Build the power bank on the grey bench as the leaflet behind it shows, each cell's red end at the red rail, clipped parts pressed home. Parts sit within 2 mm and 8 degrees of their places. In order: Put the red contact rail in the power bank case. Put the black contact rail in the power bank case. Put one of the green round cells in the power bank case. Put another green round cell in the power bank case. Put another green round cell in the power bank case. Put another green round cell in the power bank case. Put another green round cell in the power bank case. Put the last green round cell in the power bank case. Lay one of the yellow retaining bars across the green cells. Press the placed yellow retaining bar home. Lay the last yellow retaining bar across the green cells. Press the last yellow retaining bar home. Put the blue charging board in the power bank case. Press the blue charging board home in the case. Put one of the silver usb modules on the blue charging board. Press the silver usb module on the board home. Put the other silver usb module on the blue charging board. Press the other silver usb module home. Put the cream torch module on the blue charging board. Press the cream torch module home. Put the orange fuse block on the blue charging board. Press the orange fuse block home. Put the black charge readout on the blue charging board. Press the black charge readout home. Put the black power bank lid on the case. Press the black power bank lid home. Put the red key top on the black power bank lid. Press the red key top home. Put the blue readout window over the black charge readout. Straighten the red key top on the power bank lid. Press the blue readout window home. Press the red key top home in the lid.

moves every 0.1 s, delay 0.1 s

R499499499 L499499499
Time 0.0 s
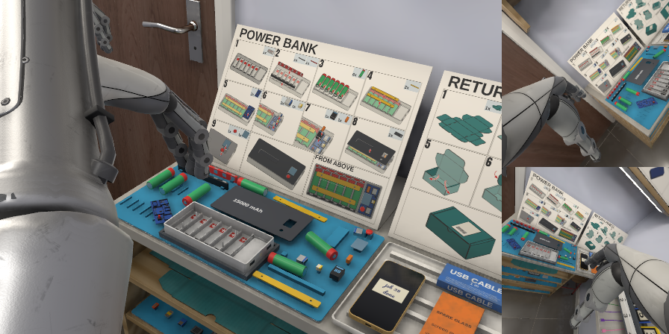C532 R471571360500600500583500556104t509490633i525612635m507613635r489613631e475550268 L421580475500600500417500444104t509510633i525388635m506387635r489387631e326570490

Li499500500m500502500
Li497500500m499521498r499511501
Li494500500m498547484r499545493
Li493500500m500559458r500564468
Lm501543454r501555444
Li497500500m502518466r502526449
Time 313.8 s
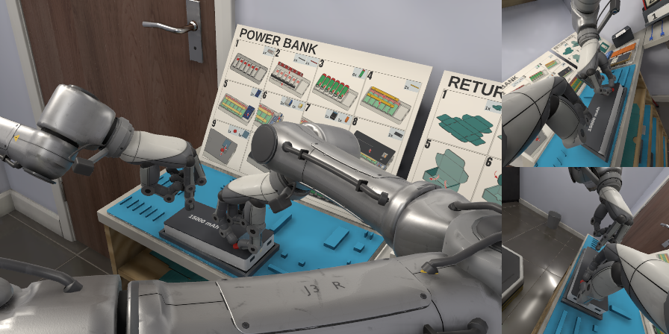C532 R495638414488599495422494562000t518541622i519561624m507548568r489546561e547571321 L473630430526597504405526484000t523452587i519448635m506453580r489456571e355599458

hold
R500500499
R500502499
R499502499
R499502499
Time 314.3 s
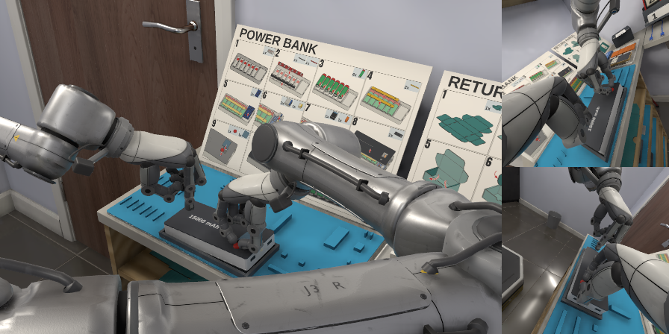C532 R495638414488599495422494562000t518541622i519561624m507548568r489546561e547572321 L473630430526597504405526484000t523452587i519448635m506453580r489456571e355599458

hold
R499501500
hold
hold
R499501499
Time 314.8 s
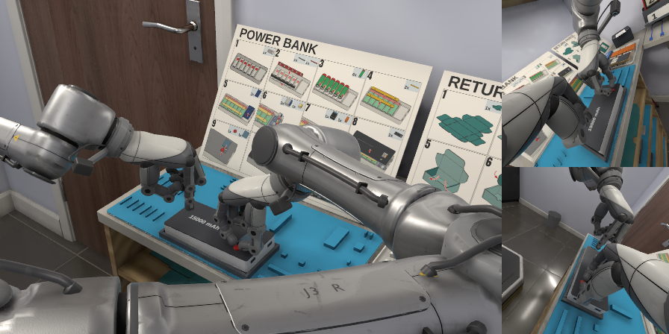C532 R495639414488599495421494562000t518541622i519561624m507548568r489546561e547572321 L473630430526597504405526484000t523452587i519448635m506453580r489456571e355599458

R499502499
hold
R499503499
R499504499
hold
R499504499
hold
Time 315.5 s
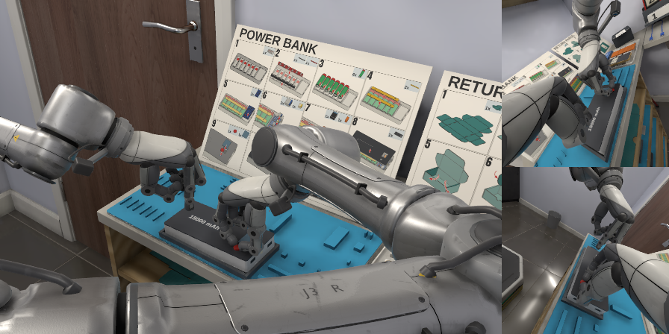C532 R495639414488599496422494562000t518540622i519561623m507548568r489546561e547572321 L473630430526597504405526484000t523452587i519448635m506453580r489456571e355599458

hold
R500502499
R500500499
R499499499
R499498499
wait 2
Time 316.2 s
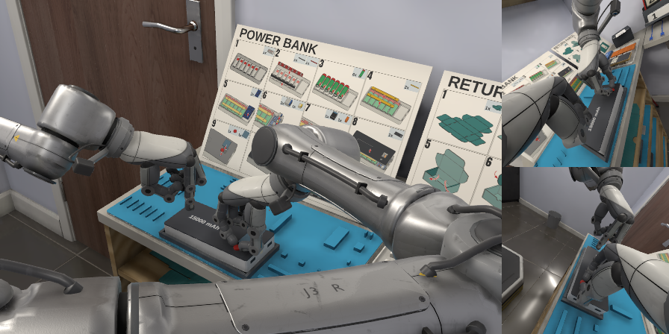C532 R495639414488599495422494562000t518540622i519561623m507548568r489546561e547572321 L473630430526597504405526484000t523452587i519448635m506453580r489456571e355599458

R498498500
R498499500
Re499496505
R499501499
hold
R499500499t502510496i501492497
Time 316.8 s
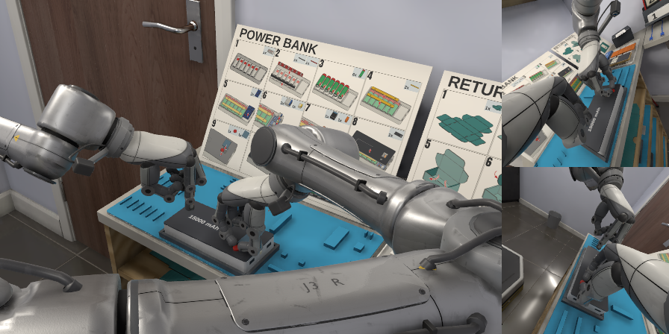C532 R495640414488599495421494562000t518540622i519561623m507548568r489546561e547571322 L473630430526597504405526484000t523452587i519448635m506453580r489456571e355599458

R499500500
R499500500
hold
hold
L501499498501500497500
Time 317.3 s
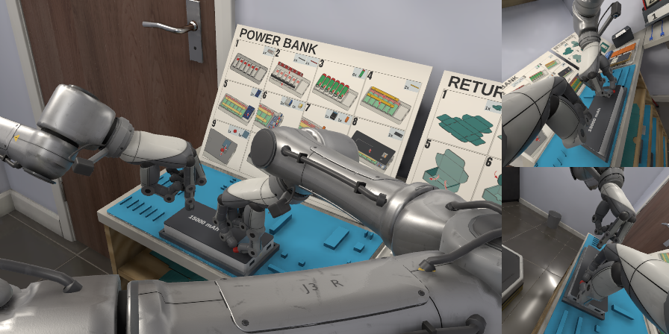C532 R495640414488599495421494562000t518540623i519560624m507548568r489546561e547572322 L473630430526597504405526484000t523452587i519448635m506453580r489456571e355599458

L503498496501500492500
L504500493502500488500
L505503492503500486500
L505509493502500486500
L504515494502500489500
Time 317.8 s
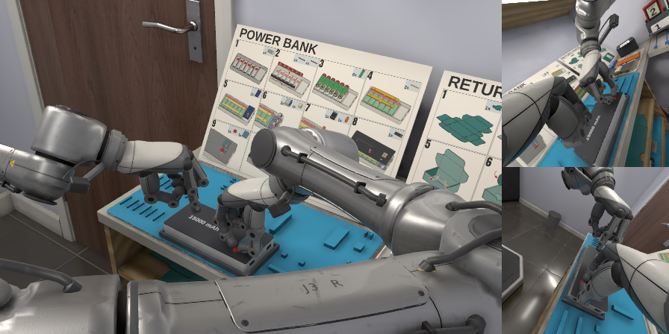C532 R495640414488599495421494562000t518540623i519560624m507548568r489546561e547572322 L476630428542590507411543485000t523452587i519448635m506453580r489456571e352609453

L502515496501500494500
L500512498500500497500
L499509499
L499507499
L499505499
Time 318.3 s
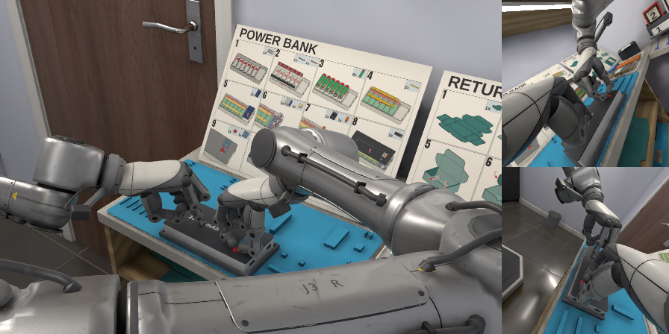C532 R495640414488599495421494562000t518540623i519560624m507548568r489546561e547572322 L477637426549587508415550486000t523452587i519448635m506453580r489456571e348621445

L500504499
L499504500
L499504500
L498504499
L498505499
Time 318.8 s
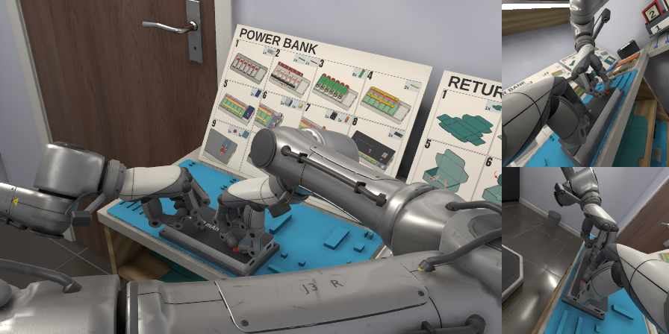C532 R495640414488599495421494562000t518540623i519560624m507548568r489546561e547572322 L477639426549587508415550486000t523452587i519447635m506453580r489456571e347623444

L499505499i500502499
L499506500
hold
L500506500i501507498
Li501508497
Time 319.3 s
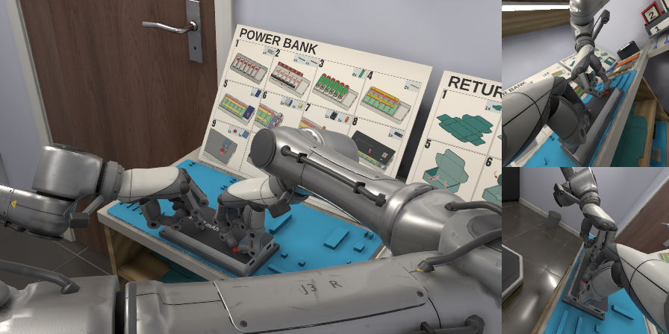C532 R495640414488599495421494562000t518540623i519560624m507548568r489546561e547572322 L477639426550586508415551486000t523452587i518445635m506453580r489456571e347624443

hold
Li501505498
Li501508497
R500498499 Li501507498
Li501508497
R499497499 Li501506498
R499497500 Li501506498
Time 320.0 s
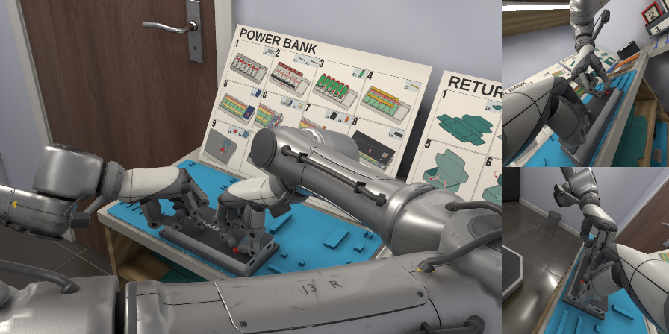C532 R495640414488599495421494562000t518541623i519561624m507548568r489546561e547572322 L477639426550586508415551486000t523452587i518446635m506453580r489456571e347624443

R499497500
R499496500 L499506500i501507497
hold
Rt500507498i501492496
Rt500505499 Li501508497
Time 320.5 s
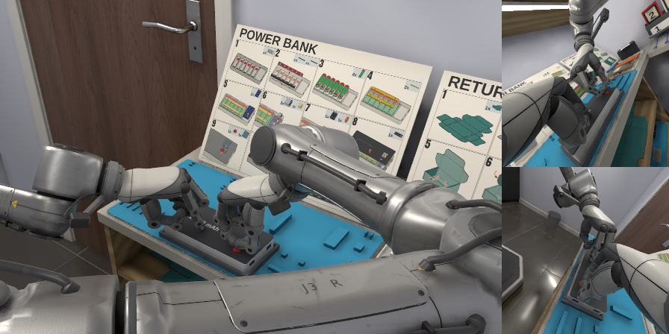C532 R495639414488599496422494562000t519545621i520557623m507548568r489546561e547571322 L477639426550586508415551486000t523452587i518446635m506453580r489456571e347624443

Rt500505499 Li501509497
Rt500506498i501493497
Rt500506498 Li502509496
Rt500502499i501497498m500500502r500499502 Li502509496
Rt499496500i500503499m500500505r500498506 Li502510496
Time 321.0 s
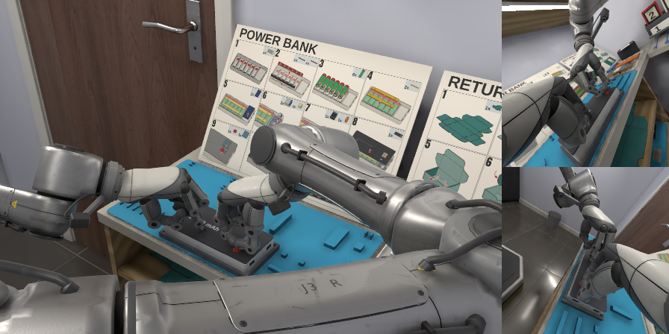C532 R495639414488599495422494562000t519545621i520557623m507548568r489546561e547571322 L477639426550586508415551486000t523452587i518446635m506453580r489456571e347624443

Rt498491501i499508501m500499510r500497508
Ri499508501r500498507
Rt499494501r500500505 Li501511496
Rm500500502 Li502512495
Rm500500502 Li502512495
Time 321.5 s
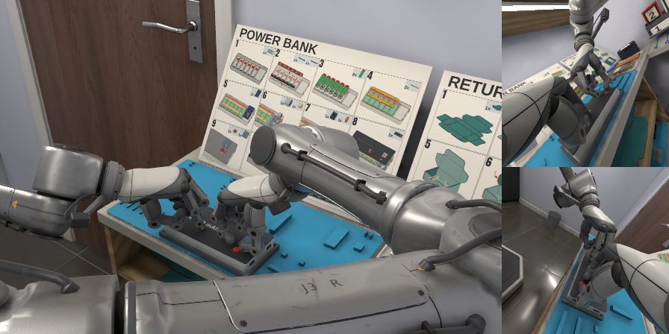C532 R495639414488599495422494562003t517537622i519565624m507547578r489543570e547571322 L477639426550586508415551486000t523452587i518447635m506453580r489456571e347624443

Rr500500501 Li502513495
Li502513494
Li503514494
R499500499
R499501498 Li501513494
R500502498 Li496513494
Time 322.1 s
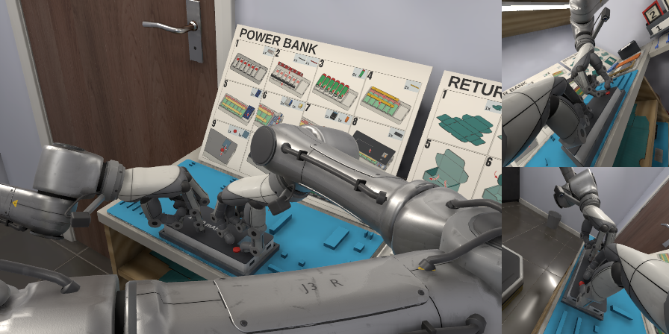C532 R494639414488599495421494562004t517536622i519566624m507547580r489544571e547571322 L477639427550586508415551486000t523452587i525448635m506453580r489456571e347623443

R500502499 Li498514494
R500502501 Li503512495
R499502501
R499502500 Li502511495
hold
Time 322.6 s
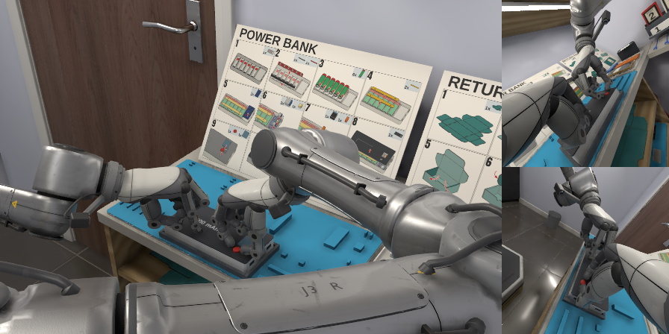C532 R495640414488599495422494562004t517536622i519566624m507547580r489544571e547572322 L477639426550586508415551486000t522453587i519452633m506453580r489456571e347624443

Li502510495
R499501499
Li501509496
Li501508496
hold
Li501507497
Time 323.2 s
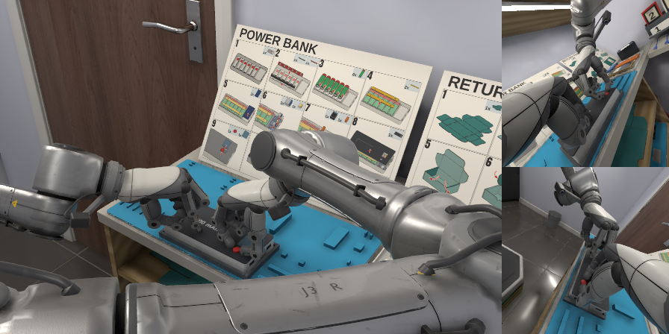C532 R495641413489599496421494562004t517536622i519566624m507547580r489544571e547572322 L477639426550586508415551486000t522453587i519452633m506453580r489456571e347624443

Rt500501501i500498500 Li501507497
Rt500504501i500495500 Li501508497
Li500505498
Rt501505500i501495500 Li500504498
Rt501506500i500500499
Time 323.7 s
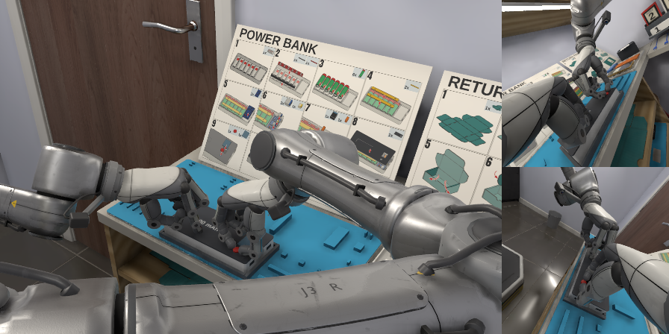C532 R495641413489599495421494562000t518539623i519563624m507547580r489544571e547572322 L477639426550586508415551486000t523452587i519451633m506453580r489456571e347624443

R500501500t500501499i500499499 Li500505498
Rt501506498i501494497m500500499r500500499 Li500504498
Rt500505498m500500498r500500498
Rm500500497r500500497
Li500505498
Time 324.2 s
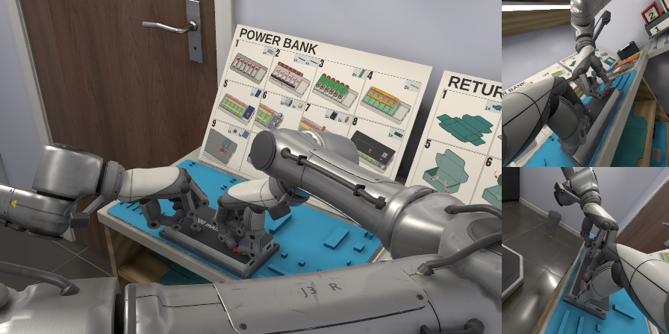C532 R495641414488599495422494562000t518541622i519562624m507547578r489544570e547572322 L477639426550586508415551486000t522453587i519451633m506453580r489456571e347623443

Rm500500498r500500498
Li500504498
Li499502499
hold
Li499501499
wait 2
Li498501500
R500499499
Li498500500
R499498500 Li498500500
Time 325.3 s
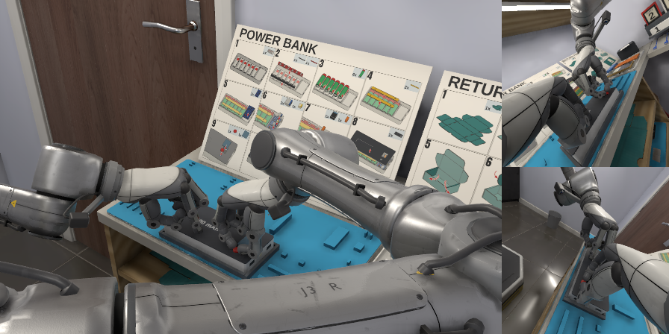C532 R495641414488599495422494562000t518541622i519562624m507547576r489544568e547572322 L477639426550586508415551486000t522452587i519450634m506453580r489456571e347623443

Li498500500
R499497500 Li498499500
hold
Rt501507497
R500497499t501508497i501494498m500500499r500501499
